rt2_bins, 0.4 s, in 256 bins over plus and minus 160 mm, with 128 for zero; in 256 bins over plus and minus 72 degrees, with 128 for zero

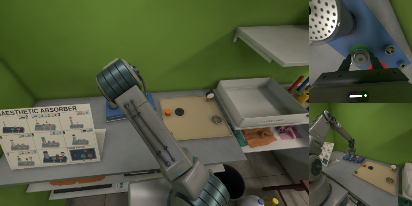R 610 207 72, 0 1 -100, 82 -58 0, 56. Base. Camera 2 139 723, 67 -10 -73, -15 -99 0

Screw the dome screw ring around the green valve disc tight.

0 128 128 128 128 128 128 94 128 128 128
